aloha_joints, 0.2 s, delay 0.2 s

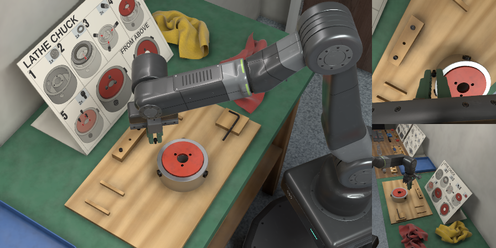R joints 20 28 78 0 74 -95, 500 -227 99, 0 0 -100, -97 25 0, 9. Torso joints 347. Camera 715 489 1147, -23 -55 -80, -92 39 -1
[0.345, 0.486, 1.365, 0.001, 1.286, -1.665, 0.08, 0.347]

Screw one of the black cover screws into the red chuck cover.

[0.298, 0.414, 1.465, 0.000, 1.261, -2.468, 0.00, 0.347]
